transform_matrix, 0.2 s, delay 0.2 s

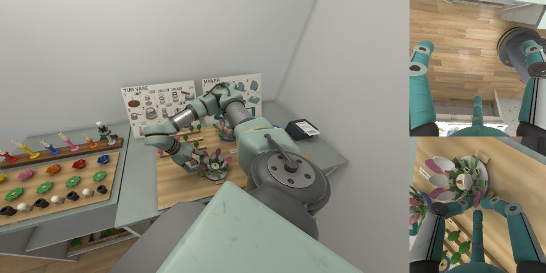R 318 -313 100, -36 -42 -83, 49 67 -55, 15, tips 0 -17 146, 13 7 146, -13 7 146. L 554 334 340, 0 0 -100, 0 -100 0, 142, tips 0 82 147, 71 -41 147, -71 -41 147. Base. Head -51 45. Camera 78 -63 613, 45 -55 -70, -77 -63 0
right matrix: -0.792 0.494 -0.359 0.318 0.610 0.671 -0.422 -0.313 0.032 -0.553 -0.832 0.100; gripper: 0.015; thumb: 0.000 -0.017 0.146; index: 0.013 0.007 0.146; middle: -0.013 0.007 0.146
left matrix: 1.000 0.001 -0.002 0.554 0.001 -1.000 -0.001 0.334 -0.002 0.001 -1.000 0.340; gripper: 0.142; thumb: 0.000 0.082 0.147; index: 0.071 -0.041 0.147; middle: -0.071 -0.041 0.147
base: 0.000 0.000 0.000
head: -0.887 0.777

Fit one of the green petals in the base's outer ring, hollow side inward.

right matrix: -0.943 0.176 -0.283 0.343 0.274 0.892 -0.358 -0.328 0.189 -0.415 -0.890 0.116; gripper: 0.018; index: 0.015 0.008 0.147; middle: -0.014 0.008 0.146
left matrix: 1.000 0.001 -0.001 0.554 0.001 -1.000 -0.001 0.334 -0.001 0.001 -1.000 0.340
